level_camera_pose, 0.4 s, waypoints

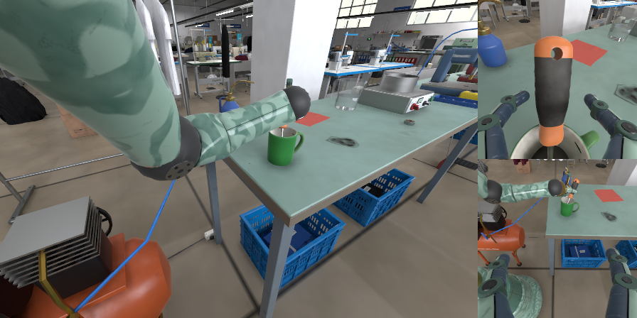R 297 -24 31, -41 51 76, 85 -9 52, 83, tips 0 -50 96, 0 49 97. L 133 168 518, 17 37 91, 98 -1 -18, 49, tips 0 30 96, 0 -30 96. Camera 1160, 0 54 84, 100 0 0
R574494258459551576585491552083t500500500i500500500 L533542380517537591598499482049t500500500i500500500

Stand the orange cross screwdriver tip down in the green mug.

R574494258460551576585491552083 L532539375517537591598499482050t500501500
